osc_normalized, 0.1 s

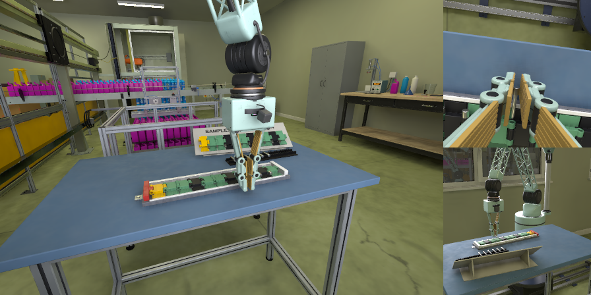R 346 -536 41, 0 0 -100, 0 100 0, 9. Camera -152 -304 324, 91 -29 -31, -31 -95 -3

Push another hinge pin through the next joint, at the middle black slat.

[0.026, 0.002, -0.002, 0.000, 0.000, 0.000, 1.00]
